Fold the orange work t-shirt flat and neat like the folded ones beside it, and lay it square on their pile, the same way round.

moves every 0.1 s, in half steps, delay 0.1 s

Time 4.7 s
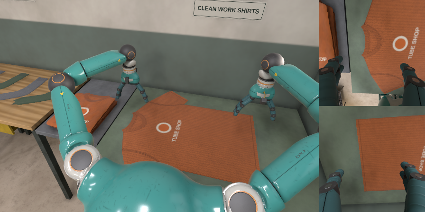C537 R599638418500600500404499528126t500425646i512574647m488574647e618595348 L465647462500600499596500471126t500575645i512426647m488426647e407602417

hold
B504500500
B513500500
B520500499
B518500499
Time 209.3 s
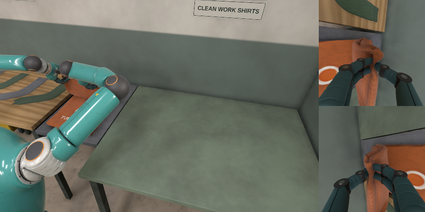C537 R411644494520570569480572433003t500488645i512508645m488509646e460600410 L367645507521570568520429567002t500513644i512495645m488494645e280606465

R496514483497502501500e502494495 L494512484t500471483
R495516481496500500500 L495514481497500501500
R493516477496500500500 L494518478496498500500
R493518477496500500500 L494518478496498500500
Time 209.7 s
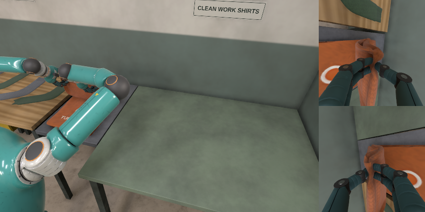C537 R410647490520572567479570432003t500488645i512508645m488509646e461600409 L366648504520571567521430568002t500513644i512495646m488494645e279606465

R493520475496500500500 L493520475495500502500
R492520473495500502500 L492520473e496498498
R492520473 L492522473496500500500e496500498
R492520473496500500500 L494522473495500502500e498498499
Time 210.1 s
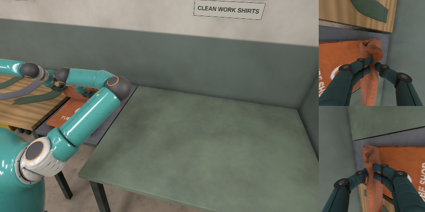C537 R409651484519574565478567429003t500488645i512508645m488509646e461600409 L364652498519573565521432570002t500513644i512495646m488494645e278607465

R492522473496500500500 L492522473495500502500e496502500
R492522473495500502500 L493520471496500500500
R492522473495500502500 L492520473495500502500
R492520473496500500500 L494520473495500502500
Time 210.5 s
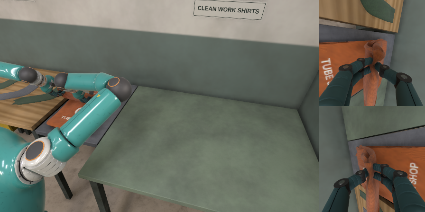C537 R407656478519576562477565427003t500489645i512508645m488509646e462601409 L362657492519576562522435573002t500513644i512495646m488494645e277607465

R492520473496500500500 L494522473496500500500
R492520473495500502500 L492522473496500500500
R492520473495500502500 L492520473495500502500
R492520473496500500500 L492520473
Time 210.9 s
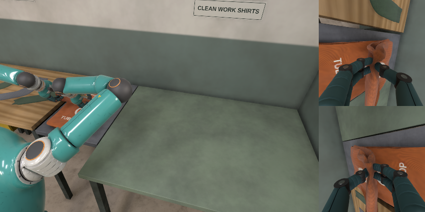C537 R405661472518578559477562425003t500489645i512508645m488509646e463603409 L361662486518578560522438575002t500513644i512495646m488494645e277609466

R492522473496500500500e497496501 L492520473495500502500
R492522473495500502500e497498501 L492522473495500502500
R493520471495500502500 L495522472495500502500
R493520471493500501500 L495520472495500502500
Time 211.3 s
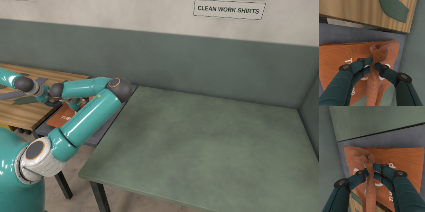C537 R403666466518580557476560423003t500489645i512508645m488509646e462603409 L359666479517580557523441577002t500513644i512495646m488494645e278610466

R492520473493500501500 L492520473495500502500
R492520474495500502500 L492520473493500501500
R492520473495500502500 L494520473493500501500e502498501
R493518475495500502500 L493518475495500502500
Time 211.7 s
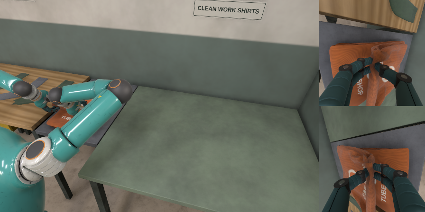C537 R402670460517583553475556421003t500489645i512508645m488509646e462604410 L357671473516583553524444580002t500513644i512495646m488493645e278612467

R494516478495500502500 L494516478
R494514480496500500500 L494516480496500500500
R495512482496500500500 L495514482496500500500
R496512485 L496510485496500500500
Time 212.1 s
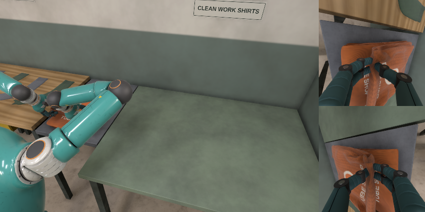C537 R401674455516585551475553419003t500489645i512508645m488509646e462606411 L356674469515585551525447581002t500513644i512495646m488493645e279612467

R497510486497500501500 L497508486
R497508488497500501500 L499508488497500501500
hold
L498502499
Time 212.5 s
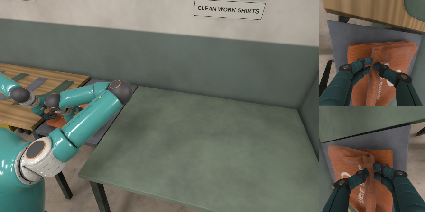C537 R400676452516586549474551418003t500489645i512508645m488509646e462607412 L356677466515586549525449582002t500513644i512495646m488493645e280613468

hold
hold
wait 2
R500500500498498499500 L499500497500498500500
R500502500497496501500 L499502493499496502500
